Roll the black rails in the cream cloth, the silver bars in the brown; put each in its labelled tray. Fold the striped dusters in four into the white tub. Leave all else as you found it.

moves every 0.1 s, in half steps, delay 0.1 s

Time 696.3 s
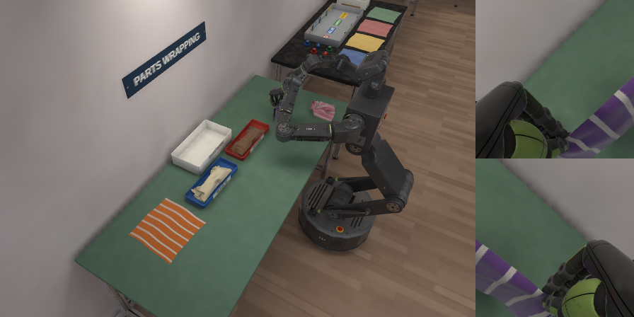C547 R580813686500600500410500543000t515540625i521552626m504550625r487547622l473549609e660791719 L555811646500600500577500437000t515462625i521450625m504452625r487454622l472451610e557791561

L503496498
L503496501
L503498501
hold
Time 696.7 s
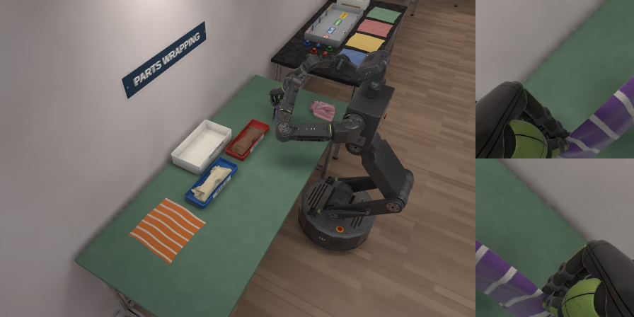C547 R581813686500600500410500543000t515540625i521552626m504550625r487547622l473549609e660791719 L556811646500600500577500436000t515462625i521450625m504452625r487454622l472451610e557791561

hold
hold
hold
hold
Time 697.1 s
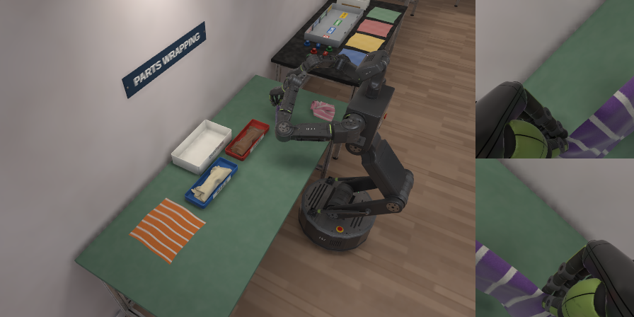C547 R581813686500600500410500543000t515540625i521552626m504550625r487547622l473549609e660791719 L556811646500600500577500436000t515462625i521450625m504452625r487454622l472451610e557791561

hold
hold
hold
hold
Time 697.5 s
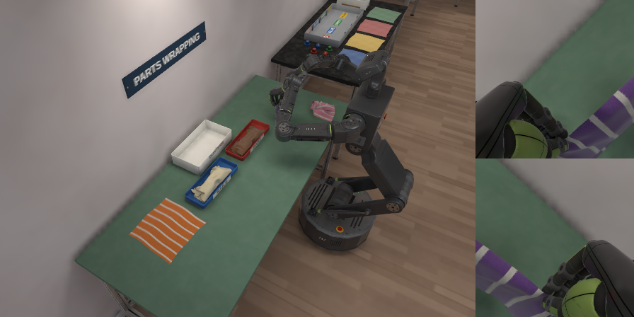C547 R581813686500600500410500543000t515540625i521552626m504550625r487547622l473549609e660791719 L556811646500600500577500436000t515462625i521450625m504452625r487454622l472451610e557791561

hold
R519498489 L519498489
R538500477 L536498478
R548500471500498500500 L547498469502498499500
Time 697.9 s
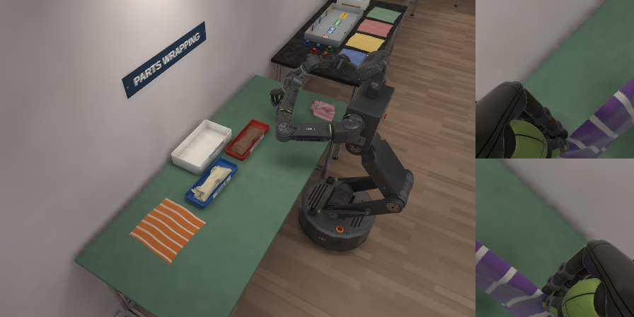C547 R582813685500600500410500543000t515540625i521552626m504550625r487547622l473549609e660791719 L557811645500600500577500436000t515462625i521450625m504452625r487454622l472451610e557792561

R549502470 L548500468
R536504475499498498500 L538504477500498500500
R519506486 L519506489
R500510500 L500510500
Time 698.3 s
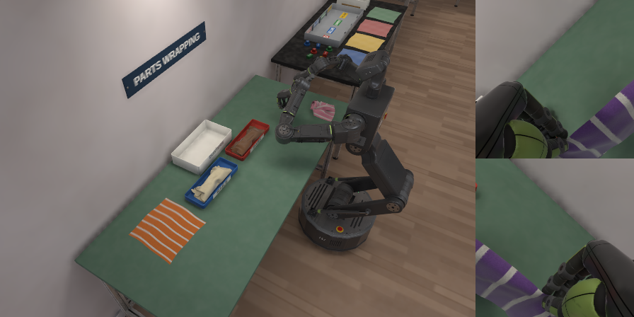C547 R591814679500600500409500542000t515540625i521552626m504550625r487547622l473549609e663792720 L567812640500600501578501437000t515462625i521450625m504452625r487454622l472451610e557793558

R486514508 L488514507
R478516514 L478518514e501502502
R473518517 L472518515
R472518515 L472516515
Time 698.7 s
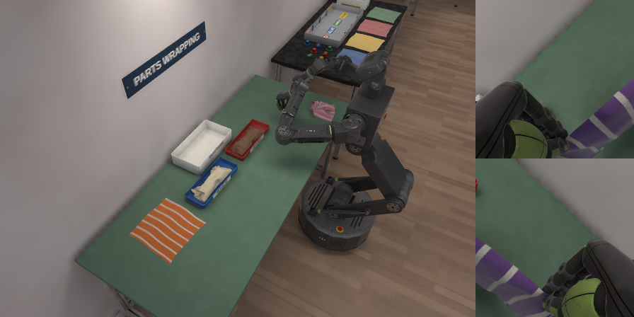C547 R589817680501600500409501542000t515540625i521552626m504550625r487547622l473549609e663794720 L564815641500600500578500438000t515462625i521450625m504452625r487454622l472451610e557794558

R474516516 L474516516
R476514515 L476516515
R476514515 L478516514500498500500
R476514515 L478514514
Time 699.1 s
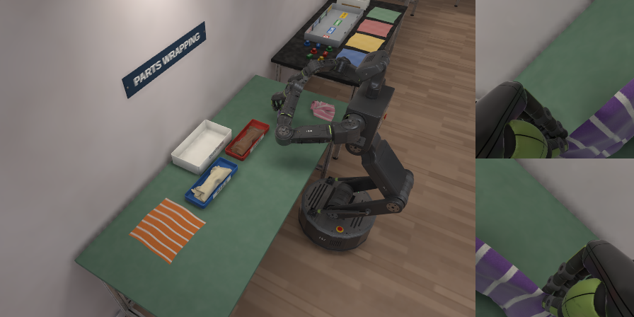C547 R583821684501600500409501542000t515540625i521552626m504550625r487547622l473549609e662796719 L558819645500600500578500438000t515462625i521450625m504452625r487454622l472451610e557796559

R478514514e496502498 L478512514
R483510510 L480510510
R488504507 L487506506
L495502503
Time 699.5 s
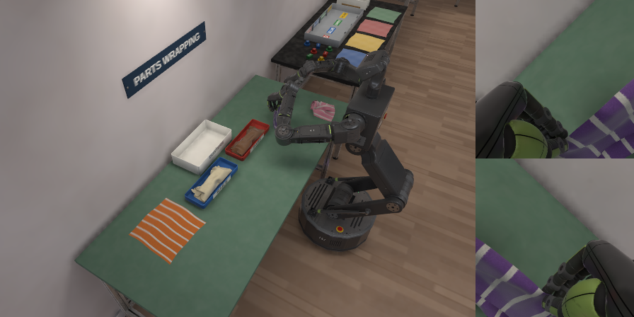C547 R578824687501600500409501542000t515540625i521552626m504550625r487547622l473549609e661797719 L553822648500600500579499438000t515462625i521450625m504452625r487454622l472451610e558797560

R500498500
hold
hold
hold
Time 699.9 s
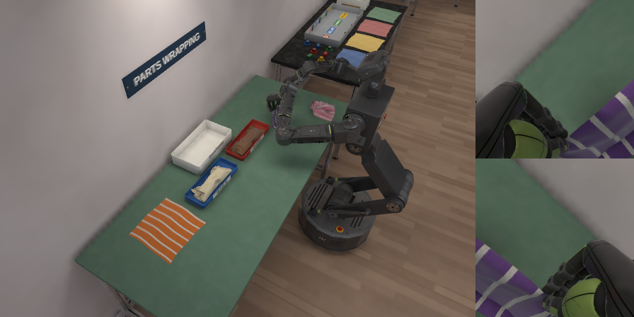C547 R577825688501600500409501542000t515540625i521552626m504550625r487547622l473549609e661797719 L552823649500600500579500438000t515462625i521450625m504452625r487454622l472451610e558797560

hold
hold
hold
hold
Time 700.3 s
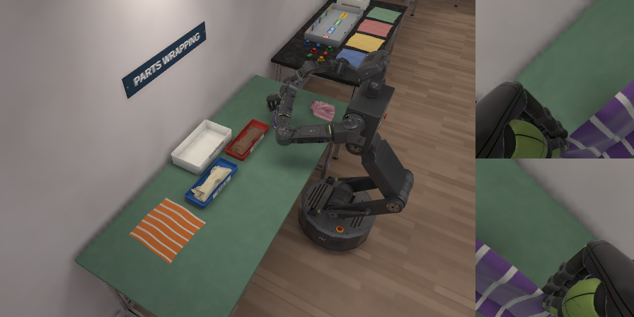C547 R577825688500600500409500542000t515540625i521552626m504550625r487547622l473549609e661797719 L552823649500600500579500438000t515462625i521450625m504452625r487454622l472451610e558797560

hold
hold
hold
hold
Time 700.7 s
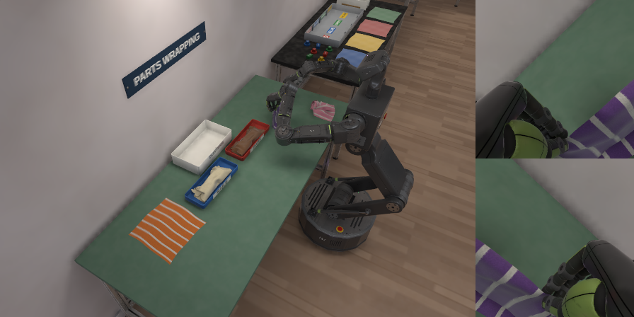C547 R577825688500600500409500542000t515540625i521552626m504550625r487547622l473549609e661797719 L552823649500600500579500438000t515462625i521450625m504452625r487454622l472451610e558797560

hold
hold
hold
hold
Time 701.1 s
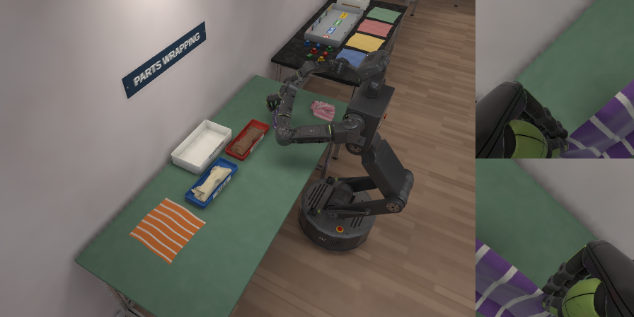C547 R577825688500600500409500542000t515540625i521552626m504550625r487547622l473549609e661797719 L552823649500600500579500438000t515462625i521450625m504452625r487454622l472451610e558797560

hold
hold
hold
hold
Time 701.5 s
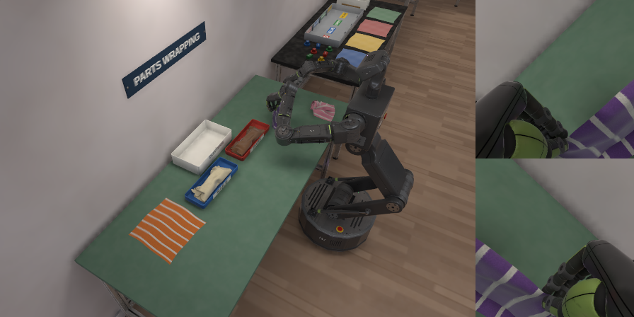C547 R577825688500600500409500542000t515540625i521552626m504550625r487547622l473549609e661797719 L552823649500600500579500438000t515462625i521450625m504452625r487454622l472451610e558797560

hold
hold
hold
hold
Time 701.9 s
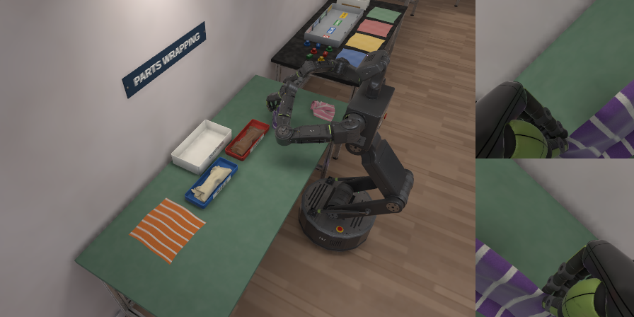C547 R577825688500600500409500542000t515540625i521552626m504550625r487547622l473549609e661797719 L552823649500600500579500438000t515462625i521450625m504452625r487454622l472451610e558797560

hold
hold
hold
hold
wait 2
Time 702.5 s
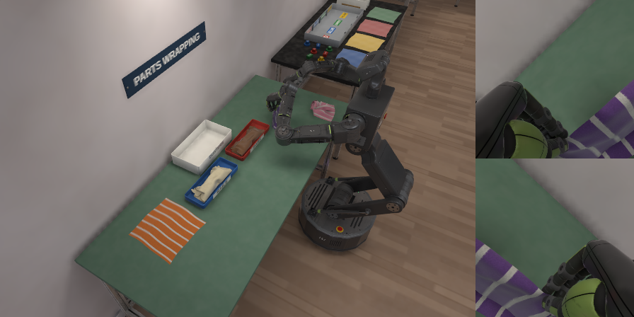C547 R577825688500600500409500542000t515540625i521552626m504550625r487547622l473549609e661797719 L552823649500600500579500438000t515462625i521450625m504452625r487454622l472451610e558797560

hold
hold
hold
hold
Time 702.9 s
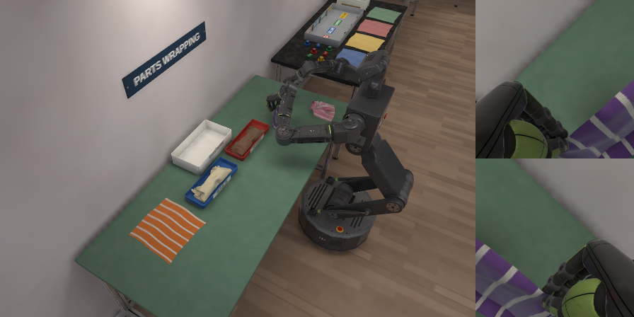C547 R577825688500600500409500542000t515540625i521552626m504550625r487547622l473549609e661797719 L552823649500600500579500438000t515462625i521450625m504452625r487454622l472451610e558797560

hold
hold
hold
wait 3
R503502498 L503502498
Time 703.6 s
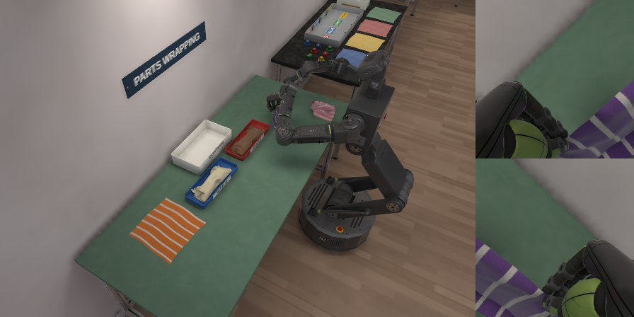C547 R577825688500600500409500542000t515540625i521552626m504550625r487547622l473549609e661797719 L552823649500600500579500438000t515462625i521450625m504452625r487454622l472451610e558797560

R504506495 L505506497
R506510494 L507510493500502500500
R509512495501498502500 L509512492
R512510493 L512510493
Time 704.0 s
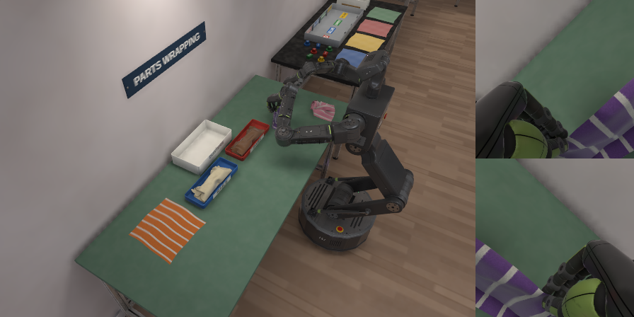C547 R578827687500600500409500542000t515540625i521552626m504550625r487547622l473549609e661798719 L553825648500600500578500438000t515462625i521450625m504452625r487454622l472451610e558798559

R514508492 L514506492
R514506492 L514506492
R515504491 L515504491
R514500492 L514502492
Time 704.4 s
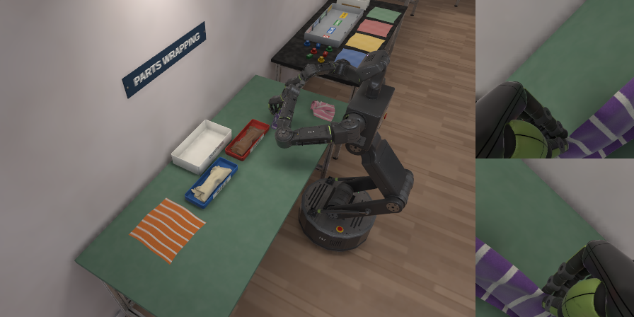C547 R580829686500600500409500541000t515540625i521552626m504550625r487547622l473549609e663800719 L555827646500600500578500437000t515462625i521450625m504452625r487454622l472451610e558800558

R510498494 L510500494
hold
L502498496
R501498497
hold
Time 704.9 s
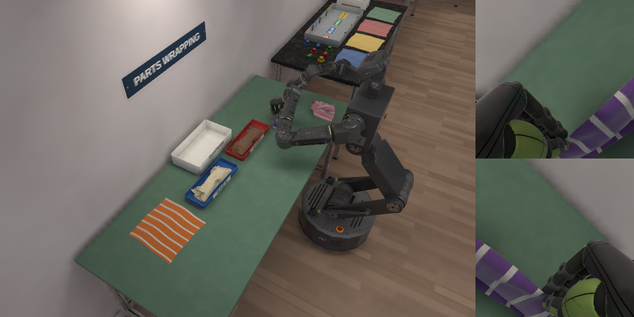C547 R582829685500600500409500541000t515540625i521552626m504550625r487547622l473549609e664800719 L557827645500600500578500437000t515462625i521450625m504452625r487454622l472451610e558800557

hold
R502498499
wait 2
R502494499 L502494499
R502490499 L502490499
R502488499 L502486499
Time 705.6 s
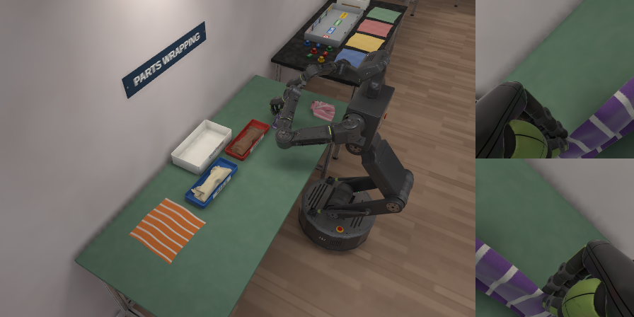C547 R582829685500600500409500541000t515540625i521552626m504550625r487547622l473549609e664800719 L557827645500600500578500437000t515462625i521450625m504452625r487454622l472451610e558800557

R502486499500502500500 L502486499
R502486499 L500488500
R502490499 L500490500
R502494499
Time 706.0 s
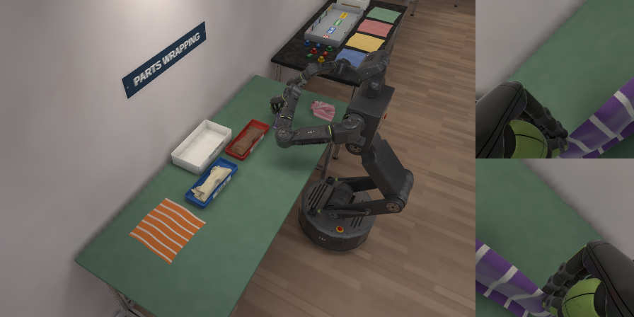C547 R582827685500600500409500542000t515540625i521552626m504550625r487547622l473549609e663799719 L557825645500600500578500437000t515462625i521450625m504452625r487454622l472451610e558799558

hold
hold
hold
hold
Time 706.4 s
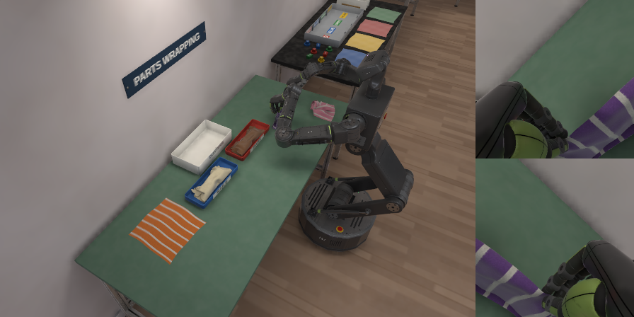C547 R582826685500600500409500542000t515540625i521552626m504550625r487547622l473549609e663798719 L557824646500600500578500437000t515462625i521450625m504452625r487454622l472451610e558799558

hold
hold
R502502499 L502502499
R502506499 L502506499501498502500
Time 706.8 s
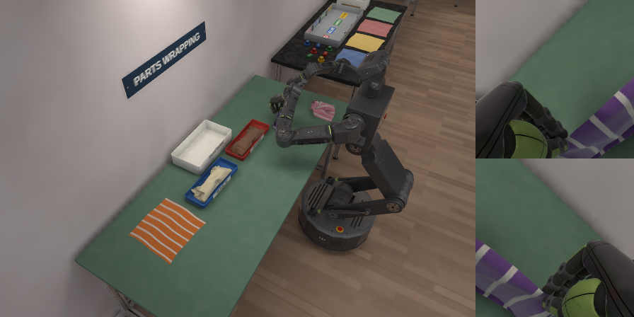C547 R582826685500600500409500542000t515540625i521552626m504550625r487547622l473549609e663798719 L557824646500600500578500437000t515462625i521450625m504452625r487454622l472451610e558799558

R499512498 L500510500
R496514500500498500500 L498512501
R495512503 L497514502
R495510503 L494512501
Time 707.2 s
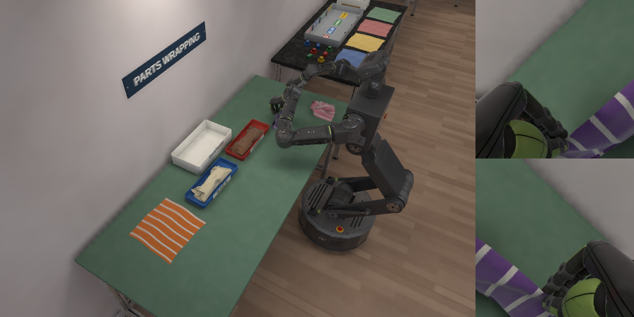C547 R581829685500600500409500541000t515540625i521552626m504550625r487547622l473549609e663800719 L557827646500600500579501438000t515462625i521450625m504452625r487454622l472451610e558800558

R493510504 L492510502
R490508504 L491508505
R493506504 L491506505
R495502503 L493502504
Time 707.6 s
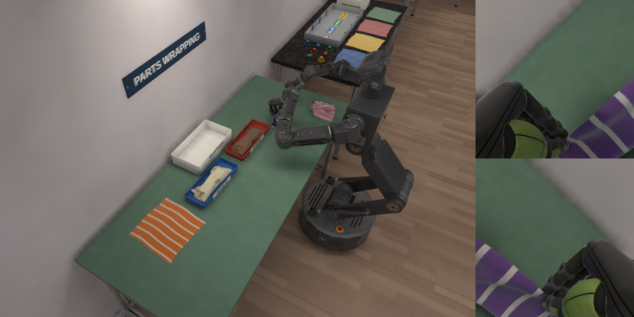C547 R579831686500600500409500541000t515540625i521552626m504550625r487547622l473549609e663801719 L555829647500600500579500438000t515462625i521450625m504452625r487454622l472451610e558801558

L498500501
hold
R502498499
hold
hold
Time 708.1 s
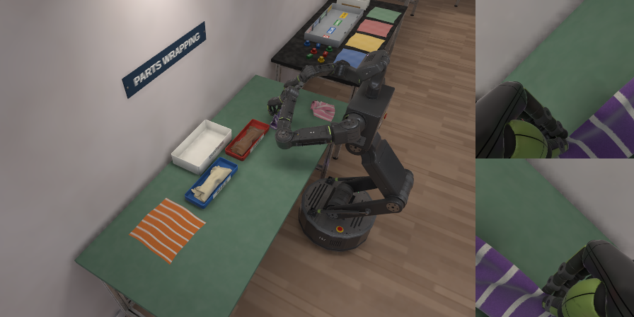C547 R579832687500600500409500541000t515540625i521552626m504550625r487547622l473549609e663801719 L554830648500600500579501438000t515462625i521450625m504452625r487454622l472451610e558802558

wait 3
R495498503 L495498503
R488498507 L488498507
R480498510 L482500509
R477500512 L478502511
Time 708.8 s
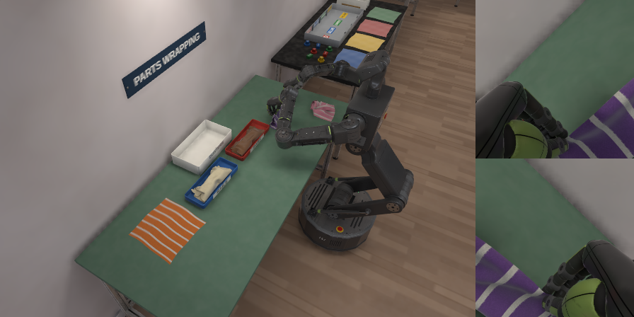C547 R577832688500600500409500541000t515540625i521552626m504550625r487547622l473549609e662801718 L552830649500600500579500438000t515462625i521450625m504452625r487454622l472451610e559802559

R478502514498502501500 L477504512500500500500
R481504511e492496498 L480504513500502500500e500494507
R483510510 L483508510
R483514510 L485514509
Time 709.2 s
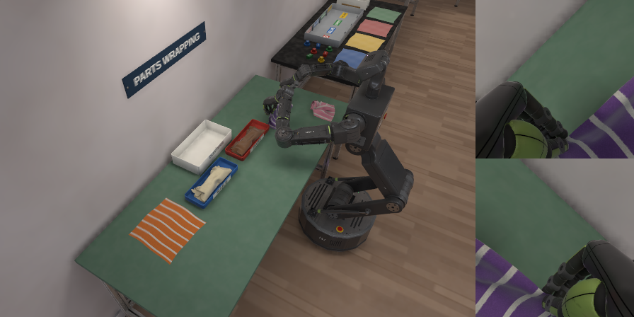C547 R572833691500600499409500542000t515540625i521552626m504550625r487547622l473549609e660801718 L547832651500600500578500438000t515462625i521450625m504452625r487454622l472451610e559801561

R484520508 L486520508
R486524508 L486522508
R488524507 L485524507
R488520507 L487524506
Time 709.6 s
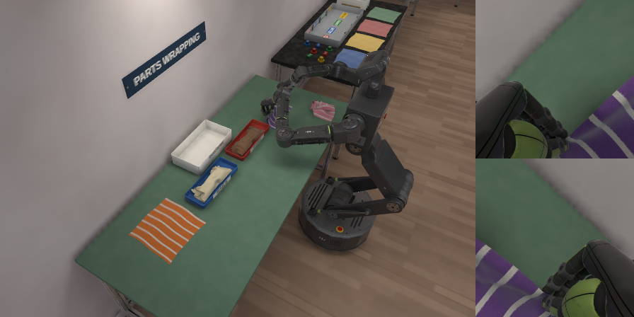C547 R568838693500600499409500542000t515540625i521552626m504550625r487547622l473549609e659803716 L544836654500600500578500437000t515462625i521450625m504452625r487454622l472451610e559803562

R488520507 L490522506
R490524506 L490522506
R491524505 L491524505
R491522505 L491524505
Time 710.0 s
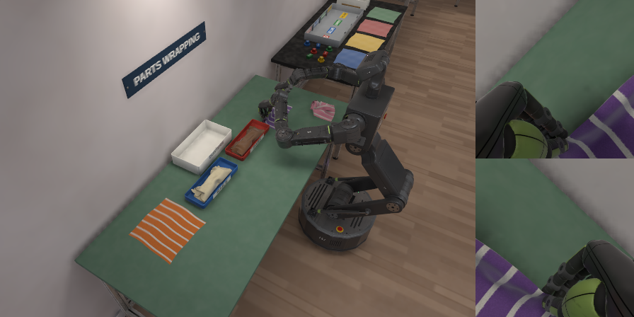C547 R565843695500600499409500542000t515540625i521552626m504550625r487547622l473549609e658805715 L541841656500600500578500437000t515462625i521450625m504452625r487454622l472451610e560805563

R493518504 L495518503
R498512501 L498510501
R499504498 L499504498
R501500497
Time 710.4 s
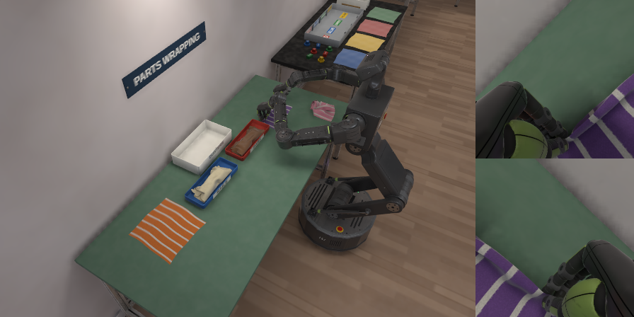C547 R564848696500600499409500542000t515540625i521552626m504550625r487547622l473549609e657807714 L539846657500600500578500437000t515462625i521450625m504452625r487454622l472451610e560807564

hold
L502498499
Rt502519493m500495498 Lm500504498r500499500
R499498503t501510496i500497498m500501499r499506501l498506501 L500500500t501488495i500503499m500497499r499493501l499495500
R496498505t500493499i500512500m499514500r500514501l497517501 L497500502t500505499i501486502m500486500r499484501l498484501
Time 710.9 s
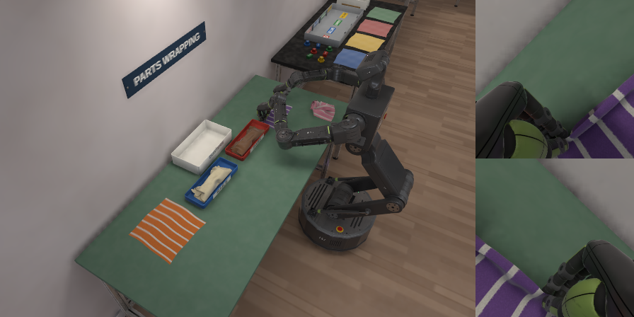C547 R564848696500600499409500542000t515540625i521552626m504550625r487548622l473549609e657807714 L539846657500600500578500438000t515462625i521450625m504452625r487453622l472451610e561807564

R493496504503500501500t500482500i500519500m500519501r499523500l498523500 L495500503t500517499i500479500m500481500r499477500l499475500
R493496504t500479500i499520499m500516500r500517499l501519499 L493498504500498500500t501519499i500478500m500479500r500483500l500482500
R493498504t500485500i500512499m500512500r501509499l502509499 L491498505t500515500i500484498m500487500r501491499
R491498505t500494500i500505500r501506499l502505499 L491496505t500506500i500493498r501494499l502495499
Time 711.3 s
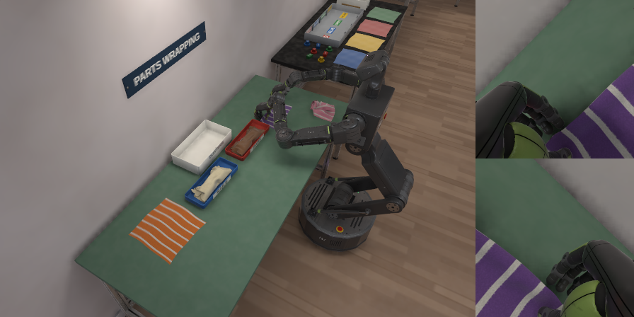C547 R562848697500600500409500542031t515523624i521571625m504568625r487569622l471572610e656807714 L537847658500600500579500438030t515476624i521431626m504431625r486431622l471429610e561807565

R491498505 L491496505i500498499
R490496506m500501500 L490498506
R489496505l500501500 L490498506l500499500
R489494505 L490494506
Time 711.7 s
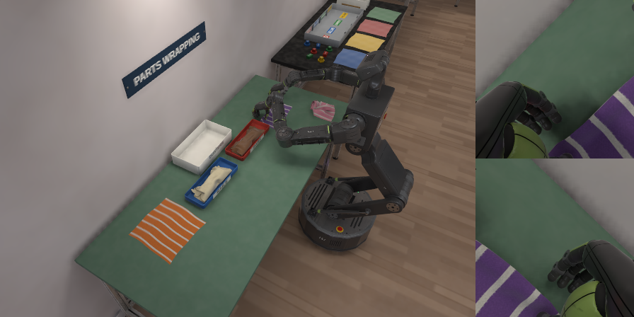C547 R559848699500600500409500542038t515520624i521574626m504573625r487573621l473575609e655807713 L535847659500600500579500438037t515480624i521427625m504428625r487427621l473425609e561807567

R491490505 L490488506
R493486504 L491484505
R497488502 L497488502500500500500
hold
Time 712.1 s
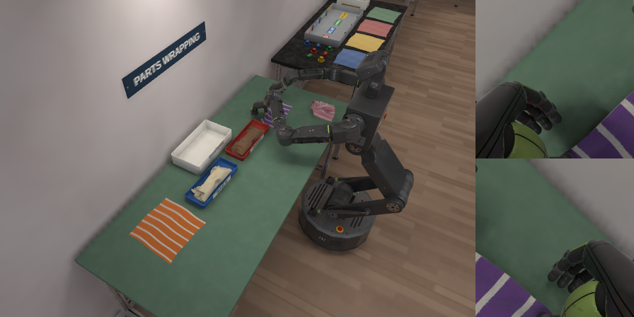C547 R557847700500600500409500542038t515520624i521574626m504573625r487573621l472575609e653806712 L532845661500600500579500438037t515480624i521427625m504428625r487426621l472425609e561806569

hold
hold
R503480501500494500500 L500480496500504500500
R504460502500490500500e502476508 L498462492500510500500e493478493
R507452503500486500500 L498452489501514502500e490470487
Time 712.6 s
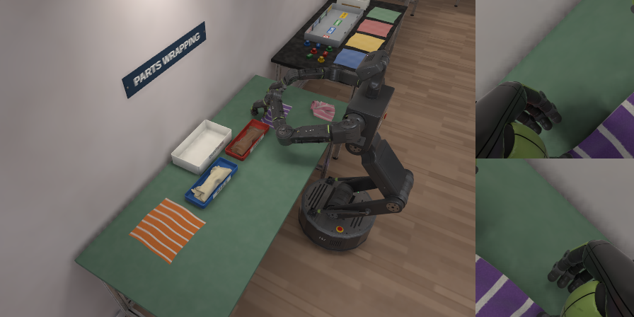C547 R557845700500600500408500540038t515520624i521574626m504573625r487573621l472575609e653805713 L532843660500600500578500437037t515480624i521427625m504428625r487426621l472425609e561805569

R509454499500480500500 L499452487501518502500e492476486
R510464496500474500500 L500460484500520500500
R509474495500470500500 L500470484500522500500
R510484494499468498500 L500478481500522500500
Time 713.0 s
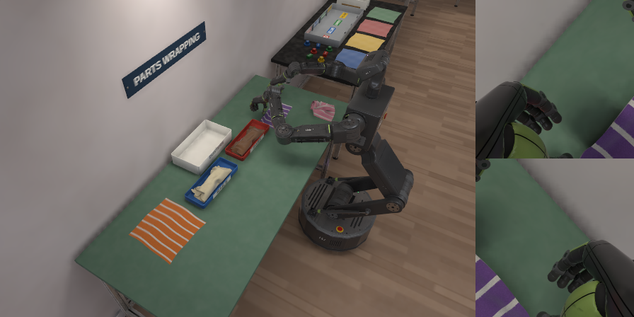C547 R559836700500600501403499526038t515520624i521574626m504573625r487573621l472575609e655800715 L532834658499600500569500428037t515480624i521427625m504427625r487426621l472425609e559800565

R509484492500466500500 L503478477500522500500
R513486490500468500500 L506480475499522498500
R515488486500468500500 L508480474499522498500
R514488484498468501500 L507482473500522500500
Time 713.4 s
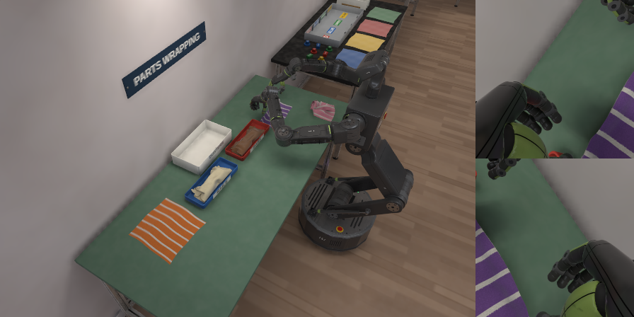C547 R561833699500600501400500501038t515520624i521574626m504573625r487573621l472575609e657799716 L532829653500600500556500417037t515480624i521427625m504428625r487426621l472425609e558798559

R516490483498468501500 L508486471500522500500
R516492481500468500500 L512488469502522499500
R517494478500468500500 L512488467502522499500
R518494475500468500500 L513492464500522500500
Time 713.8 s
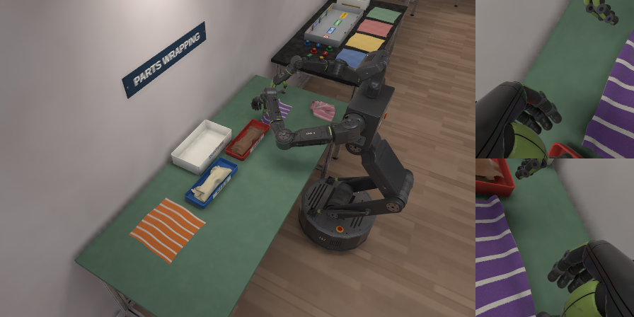C547 R564831695500600500403500476038t515520624i521574626m504573625r487573621l472575609e659799717 L534826647500600500541500409037t515480624i521427625m504428625r487426621l472425609e558798552

R518494475500468500500 L514494466499522498500
R513496478499474498500 L514496473499518498500
R509498485499484498500 L509498480500512500500
R506498491500492500500 L505498490
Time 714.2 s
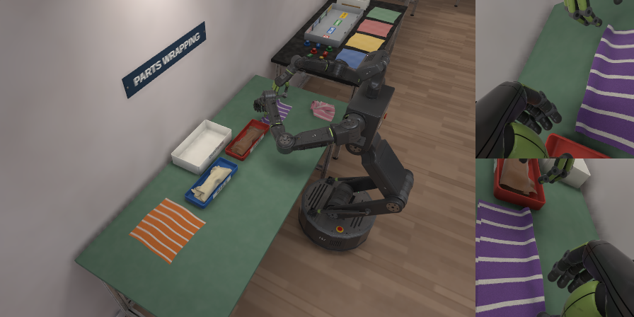C547 R567830690500600500411500455038t515520624i521574626m504573625r487573621l472575609e659800717 L536825640500600500526500403037t515480624i521427625m504428625r487426621l472425609e558798546

hold
hold
hold
R511496510500498500500 L510498513500508500500t500507500i500493500m500492500r500493500l500493500
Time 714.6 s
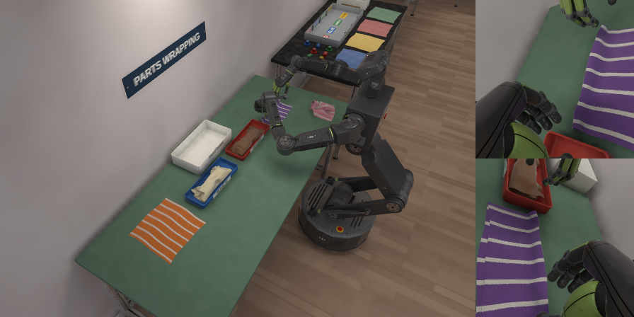C547 R567830689500600500412500452038t515520624i521574626m504573625r487573621l472575609e658800717 L537825639500600500523500403037t515480624i521427625m504428625r487426621l472425609e558799545

R522494521500496500500e518494510 L521500527500516500500
R533492534500494500500e527494514 L532502544500524500500l500494500
R537490538500492500500e530494514 L537506553500530500500
R537492538500492500500 L539510551500532500500
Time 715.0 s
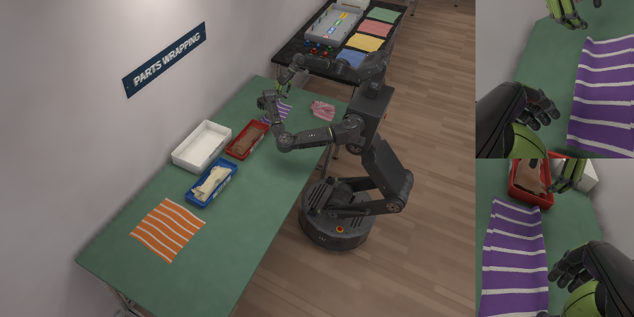C547 R572829695500600500414500448038t515520624i521574626m504573625r487573621l472575609e662799719 L542826646500600500509500400051t515486624i521420625m504420625r487420621l472418609e558799550

R535492535500492500500 L536514548500532500500
R530492531500492500500 L534518545500532500500
R528492527500492500500 L533520543500532500500
R526492524500492500500 L531520540500532500500
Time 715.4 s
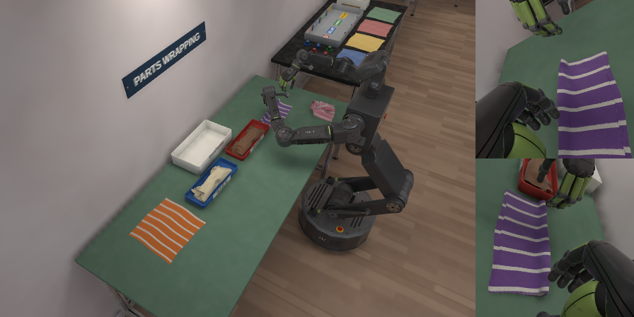C547 R579828703500600500418500443038t515520624i521574626m504573625r487573621l472575609e669799722 L549830657500600500484500401052t515487624i521420625m504420625r487420621l472417609e559801562

R523494519502492499500 L530522538500532500500e510502550
R520494514500492500500 L529526536500530500500
R518494510500492500500 L525526534502528499500
R517494508499494498500 L526534531502524499500
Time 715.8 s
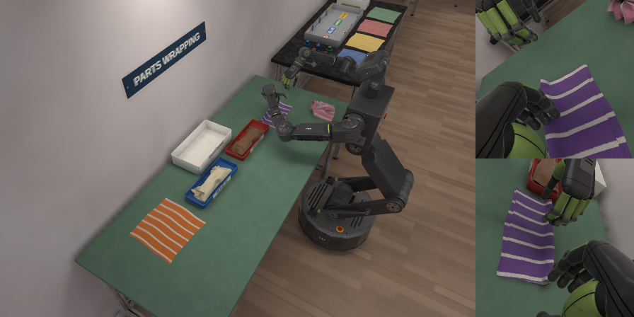C547 R584827707500600500421500438038t515520624i521574626m504573625r487573621l472575609e673799723 L555836666500600499461499408052t515487624i521420625m504420625r487420621l472417609e561802573

R513494506500496500500 L524538528500520500500
R509496504502496499500 L517538516500514500500
R507498500 L508530505501510502500
L502524499
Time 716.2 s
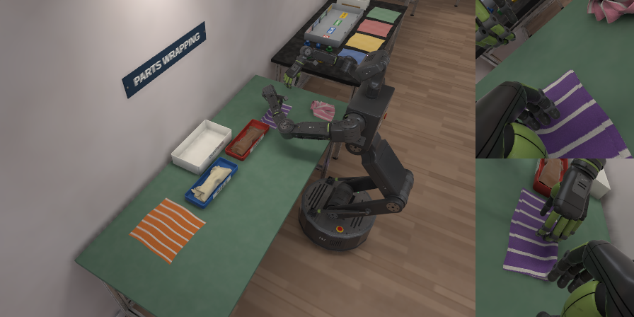C547 R587827709500600500424500435038t515520624i521574626m504573625r487573621l472575609e674798723 L560844672500600499449499414052t515487624i521420625m504420625r487420621l472417609e564806581

R501496497 L501520497
L501512497
L501504497
R502498499 L501500497
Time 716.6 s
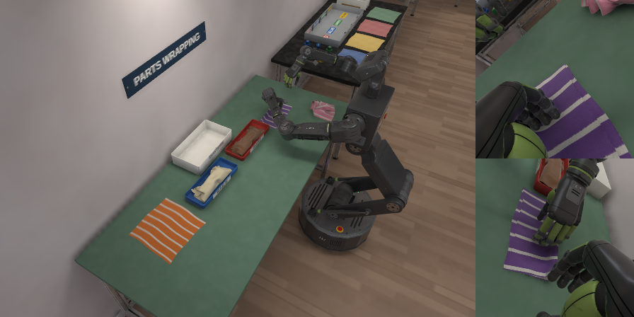C547 R587826709500600500424501435038t515520624i521574626m504573625r487573621l472575609e674798723 L560848672500600499448499415052t515487624i521420625m504420625r487420621l472417609e565808581

hold
L501498497
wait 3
R500498496
hold
hold
